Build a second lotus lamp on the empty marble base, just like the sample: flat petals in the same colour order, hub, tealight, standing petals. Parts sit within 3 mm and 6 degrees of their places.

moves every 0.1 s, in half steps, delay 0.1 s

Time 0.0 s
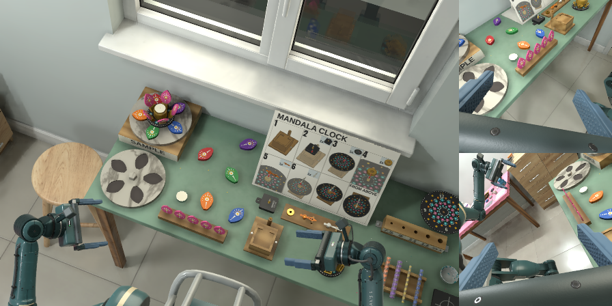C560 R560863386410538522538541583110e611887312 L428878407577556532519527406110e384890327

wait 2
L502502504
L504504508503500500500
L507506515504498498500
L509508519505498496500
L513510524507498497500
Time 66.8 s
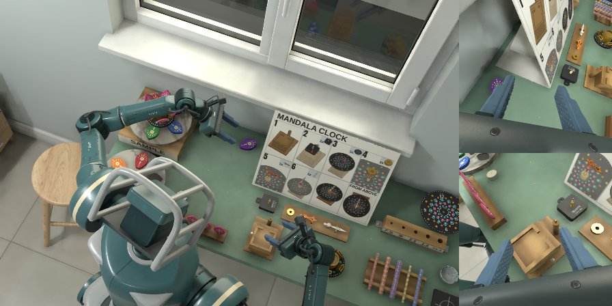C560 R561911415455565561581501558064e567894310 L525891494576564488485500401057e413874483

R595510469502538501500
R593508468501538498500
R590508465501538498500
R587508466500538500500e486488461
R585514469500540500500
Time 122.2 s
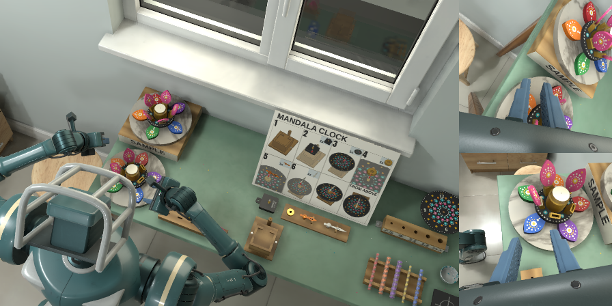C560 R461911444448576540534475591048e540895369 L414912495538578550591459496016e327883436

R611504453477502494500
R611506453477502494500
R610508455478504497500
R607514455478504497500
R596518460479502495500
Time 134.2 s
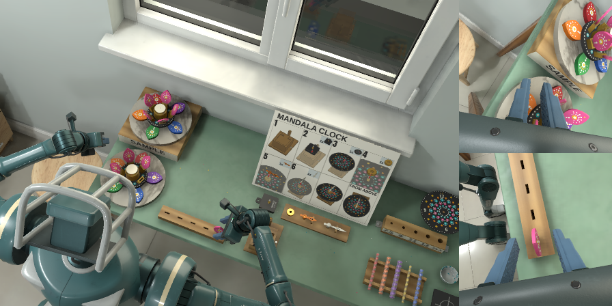C560 R514927423453586519538500592048e554877338 L414912495537578550591459496016e327882436

R500500500500500500460
R500500500500500500460
R500500500500500500466
hold
hold
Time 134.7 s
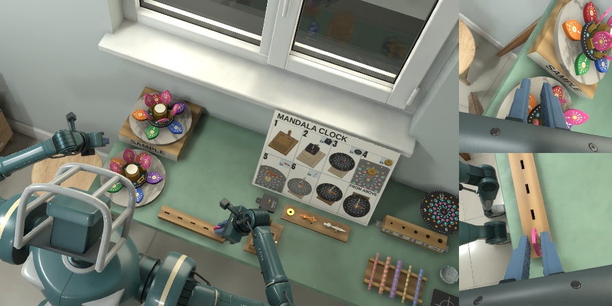C560 R514927423453586519538500592011e554877338 L414912495537578550591459496016e327882436

hold
hold
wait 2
R500480500
R498462503501498498500
R486462517504488498500
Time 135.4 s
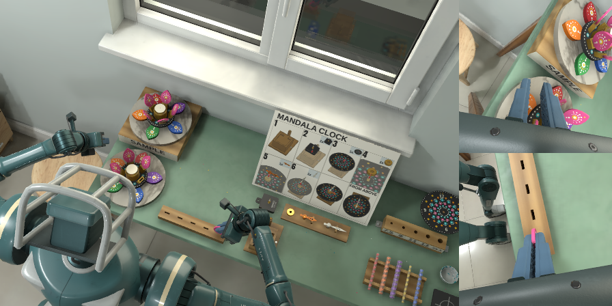C560 R514924423453586519538500592003e555876339 L414912495537578550591459496016e327882436

R470476533507478497500
R457492543508470499500
R450500543511466498500
R442498538511466498500
R437492534511466498500
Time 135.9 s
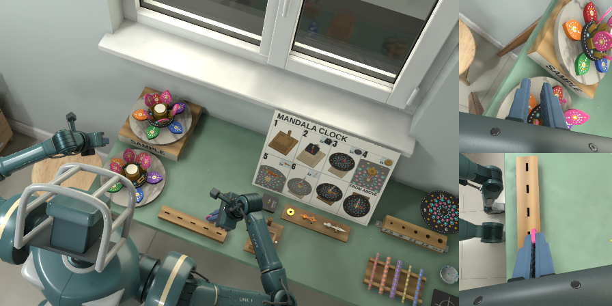C560 R505920431451586515518494598003e552883350 L414912495537578550591459496016e327883436

R434486532513466499500
R435484530513466499500
R435486530513466502500
R437486531513464502500
R437488534512464504500
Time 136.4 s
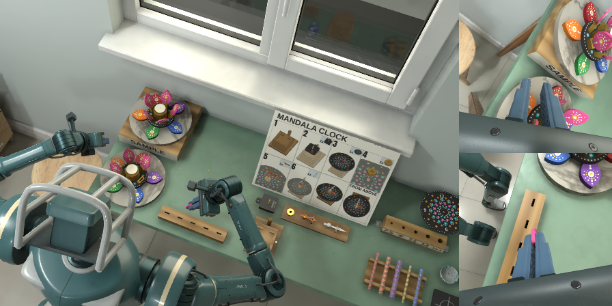C560 R487917440448585507484482597003e544889370 L414912495537578550591459496016e327883436

R438488537510466502500
R438490537512466504500
R439490538512466504500
R442492538511466505500
R442490538510466507500
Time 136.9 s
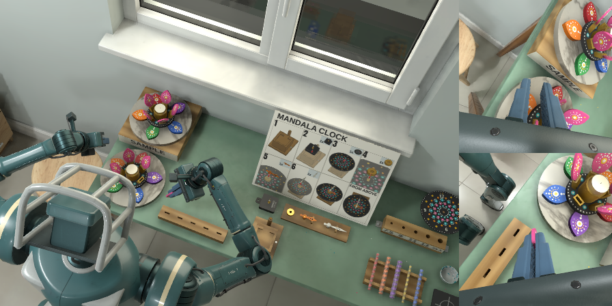C560 R472914449445584500458473586003e536890384 L414912495537578550591459496016e327883436

R443488536510466507500
R447484534510466507500
R451484532510466507500
R455490530509468509500
R461514529507476507500
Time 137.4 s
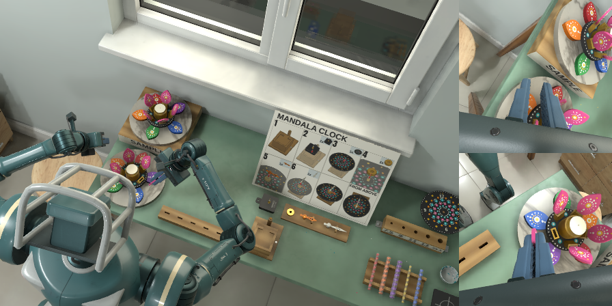C560 R458911458442581488435463567003e524887400 L414912495537578550591459496016e327883436

R467534523505486503500
R481530513
hold
hold
hold
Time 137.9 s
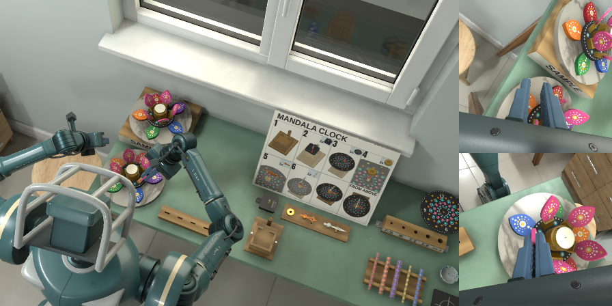C560 R451915463441579484429459557003e517886405 L414912495537578550591459496016e327883436

R502502501
R500506503
R499506502
R497506500
R499504502
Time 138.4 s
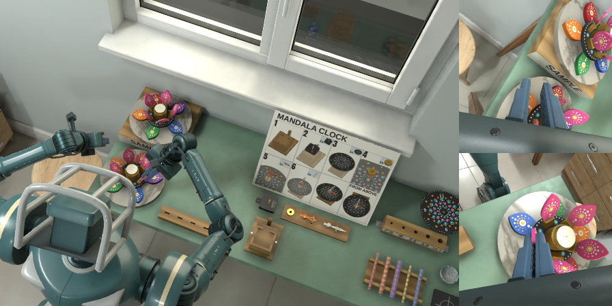C560 R451916463441579484429459557003e517887405 L414912495537578550591459496016e327882436

R499506502e492506501
R498506503
R496508502
R498508503
R499508502
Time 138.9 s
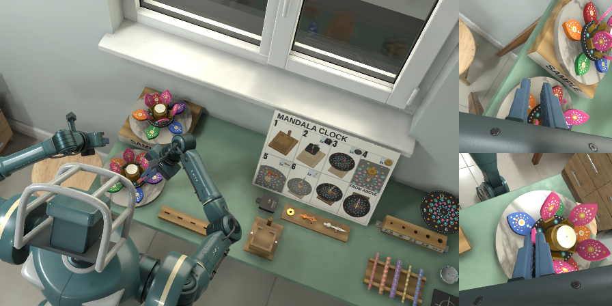C560 R450918464441579484429459557003e515888405 L414912495537578550591459496016e327882436

R499506502
hold
R500500500498500499500
hold
hold
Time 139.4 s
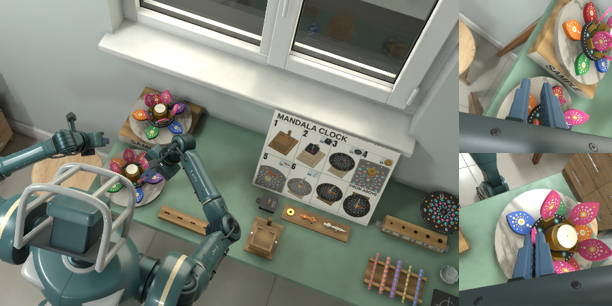C560 R450919464442579484429460557003e515888405 L414912495537578550591459496016e327882436

R497504500
R497506500
R496508502
R498508503
hold
R499504502
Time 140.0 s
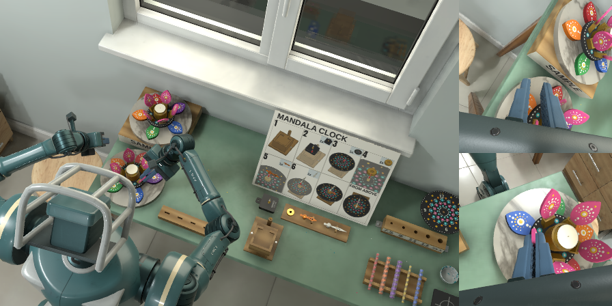C560 R449920464442580483429460557003e514888405 L414912495537578550591459496016e327882436

hold
hold
R500504500500500500513
hold
hold
hold
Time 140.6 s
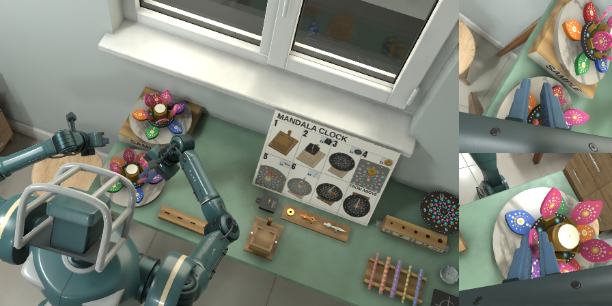C560 R449921464442579483429460557015e514888405 L414912495537578550591459496016e327883436

hold
hold
R509474494 L508470506501494506540
R519448487500502500500 L516444509501484513500
R532438489500510500500 L522436503500478517500
R538444495500516500500 L521448495499476519500
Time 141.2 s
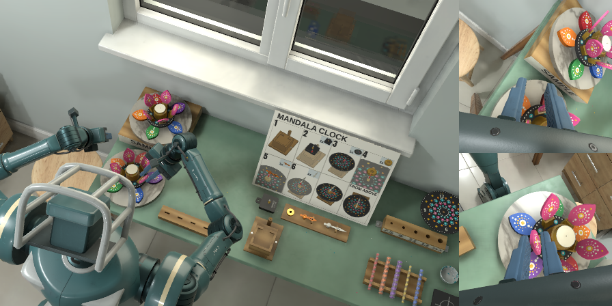C560 R452914463441580484429460558016e516887405 L416904496529580552593464503031e332883440

R527464499500514500500 L513468495501484513500
L507488497
hold
hold
hold
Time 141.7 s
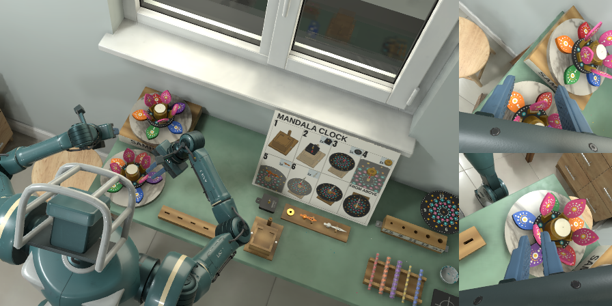C560 R456908462440580489434460564016e522885403 L419899495519582554595471511056e342884447

hold
R526492491500514500540 L508504481495488507500
R554484479500530500540 L516508463491476516500e554500531
R573484468500540500540 L524510451491472520500e565488540
R577490463500540500540 L526516450491472520500e566480539
R575494467500538500540 L537524450493474520500e576470541
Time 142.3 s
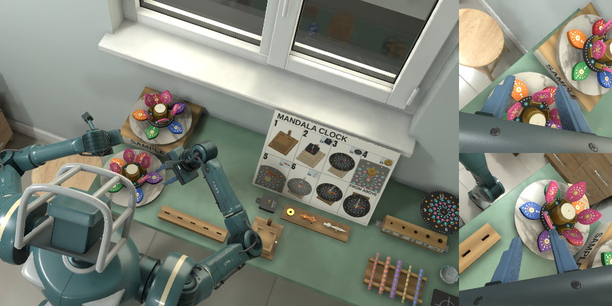C560 R470906457440580505452459578046e534888390 L423901486499586551594483530056e355882454

R571494472500536500534 L552528453497474522500e588440552
R561490479500534500500 L559538458497474522500e598428549
R545486488500528500500e524500458 L554548462498476520500e596438533
R523490494498516499500 L534558472498484513500e569462516
L518558485498492506500e533476508
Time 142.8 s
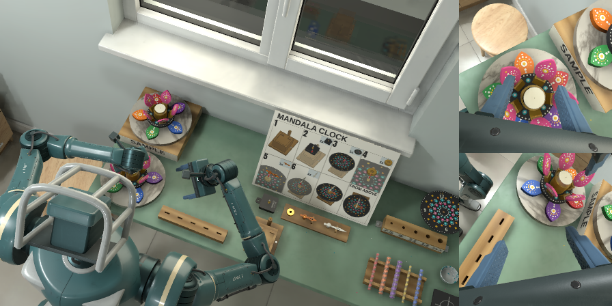C560 R483903452443579520474459587080e542888377 L436911477475585547587499549056e374870463

L505538496497496500500e510490502
hold
L501502498
hold
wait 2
L502506501e499496502
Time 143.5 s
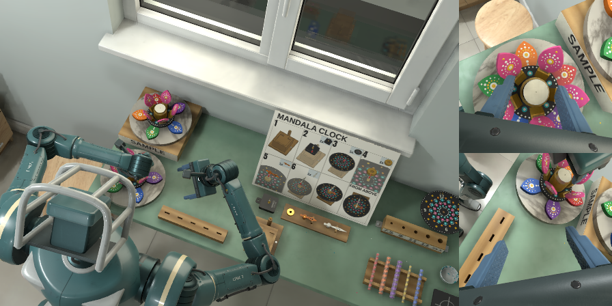C560 R483903452443580520474460588080e543888376 L437917476473585545586500551056e379867464

L503514502500502500500e500492503
L502522501e503492502
L501526498e502496501
L500526500e504498501
L500524500e502496501
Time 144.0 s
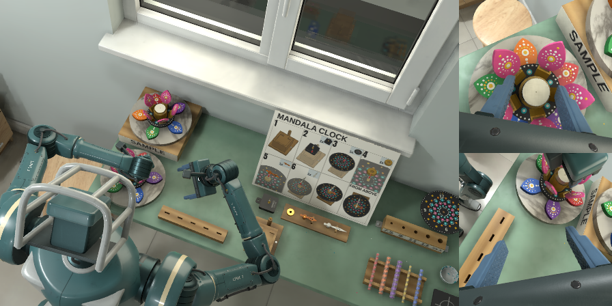C560 R483903452443580520474460588080e543888376 L437921476473585546586500550056e379866464

L500514500e502496501
hold
L500500500
hold
L500500500500500500494
hold
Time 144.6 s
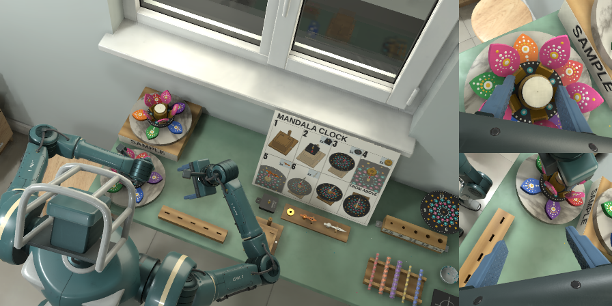C560 R483903452443580520474460588080e543888376 L437924476473585546586500550056e380865465

hold
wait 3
L500500500500500500506
hold
hold
hold
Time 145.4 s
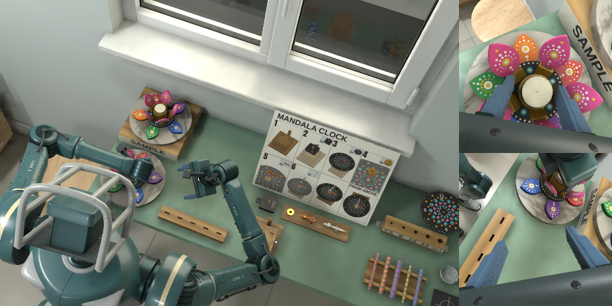C560 R483903452443580520474460588080e543888376 L437924476473585546586500550056e380865465

L500482500e499482504
L497452500e499448512
L480434511e482422515
L452438527e450432509
L424456542e417456500
